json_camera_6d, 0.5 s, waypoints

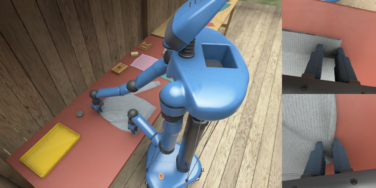R -358 154 1573, 3 68 73, -60 60 -53, 19. L -51 293 1432, 3 68 73, -54 63 -57, 25. Base. Camera 2055, -3 -69 -73
{"right": {"position": [-0.358, 0.154, 1.573], "rotation": [0.798, 0.420, -0.432, -0.602, 0.595, -0.532], "gripper": 0.019}, "left": {"position": [-0.051, 0.293, 1.432], "rotation": [0.842, 0.375, -0.387, -0.538, 0.626, -0.565], "gripper": 0.025}, "base": [0.000, 0.000, 0.000]}

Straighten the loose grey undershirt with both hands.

{"right": {"position": [-0.355, 0.153, 1.578], "rotation": [0.798, 0.415, -0.438, -0.602, 0.597, -0.530], "gripper": 0.009}, "left": {"position": [-0.048, 0.292, 1.436], "rotation": [0.843, 0.376, -0.385, -0.538, 0.628, -0.563], "gripper": 0.007}, "base": [0.000, 0.000, 0.000]}
